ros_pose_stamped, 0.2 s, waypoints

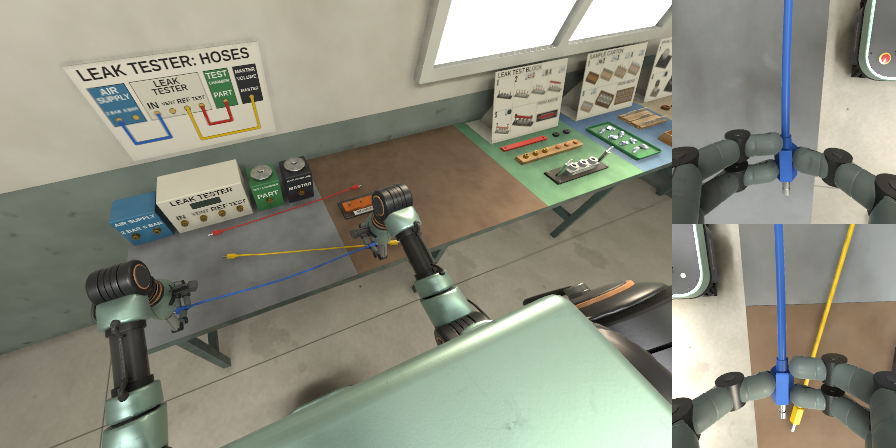R 481 -282 89, 15 3 -99, 99 2 15, 10, tips 0 -15 129, 12 12 131, -12 12 130. L 485 248 89, 15 -4 -99, -99 3 -15, 8, tips 0 15 130, 12 -9 130, -12 -11 131. Base. Camera 123 -28 754, 57 -22 -79, -36 -93 0
right_pose: {position: {x: 0.4814, y: -0.2816, z: 0.0891}, orientation: {x: 0.697, y: 0.713, z: 0.064, w: 0.041}}
right_gripper: {position: 0.0096}
right_thumb: {thumb_x: 0.0000, thumb_y: -0.0150, thumb_z: 0.1292}
right_index: {index_x: 0.0115, index_y: 0.0118, index_z: 0.1307}
right_middle: {middle_x: -0.0115, middle_y: 0.0116, middle_z: 0.1302}
left_pose: {position: {x: 0.4847, y: 0.2483, z: 0.0891}, orientation: {x: -0.692, y: 0.718, z: -0.066, w: 0.042}}
left_gripper: {position: 0.0080}
left_thumb: {thumb_x: 0.0000, thumb_y: 0.0149, thumb_z: 0.1295}
left_index: {index_x: 0.0115, index_y: -0.0092, index_z: 0.1301}
left_middle: {middle_x: -0.0115, middle_y: -0.0111, middle_z: 0.1308}
base: {forward: 0.0000, left: 0.0000, turn_left: 0.000}

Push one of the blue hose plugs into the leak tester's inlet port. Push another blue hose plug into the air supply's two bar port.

right_pose: {position: {x: 0.4933, y: -0.2648, z: 0.1391}, orientation: {x: 0.662, y: 0.723, z: 0.169, w: 0.103}}
right_gripper: {position: 0.0000}
right_thumb: {thumb_x: 0.0000, thumb_y: -0.0079, thumb_z: 0.1262}
right_index: {index_x: 0.0115, index_y: 0.0058, index_z: 0.1277}
right_middle: {middle_x: -0.0115, middle_y: 0.0067, middle_z: 0.1283}
left_pose: {position: {x: 0.4930, y: 0.2557, z: 0.1391}, orientation: {x: -0.660, y: 0.725, z: -0.168, w: 0.105}}
left_gripper: {position: 0.0000}
left_thumb: {thumb_x: 0.0000, thumb_y: 0.0048, thumb_z: 0.1236}
left_index: {index_x: 0.0115, index_y: -0.0021, index_z: 0.1262}
left_middle: {middle_x: -0.0115, middle_y: -0.0031, middle_z: 0.1268}
base: {forward: -0.0002, left: 0.0002, turn_left: 0.000}
